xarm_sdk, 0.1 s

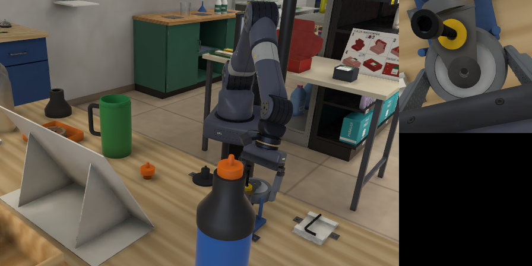R 620 173 872, 29 -12 -95, -39 -92 0, 102. Base. Camera 1564 264 1438, -88 -24 -40, -28 96 5
arm.set_servo_cartesian([620.4, 172.5, 871.5, 180.0, -18.1, -22.7])
arm.set_gripper_position(788)
base.move(0.0, 0.0, 0.0)

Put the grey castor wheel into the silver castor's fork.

arm.set_servo_cartesian([620.3, 172.3, 871.5, 180.0, -18.2, -22.7])
arm.set_gripper_position(850)
base.move(-0.1, -0.2, 0.0)
